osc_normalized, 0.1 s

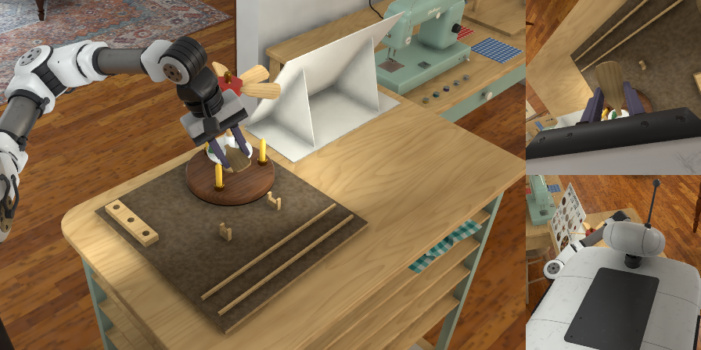R 685 144 217, 38 -4 -92, -89 -29 -35, 34. Base. Camera 594 -786 947, 12 76 -64, 99 -14 2

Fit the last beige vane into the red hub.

[0.028, 0.117, 0.091, 0.000, -0.057, -0.047, 0.99, 0.000, 0.000, 0.000]
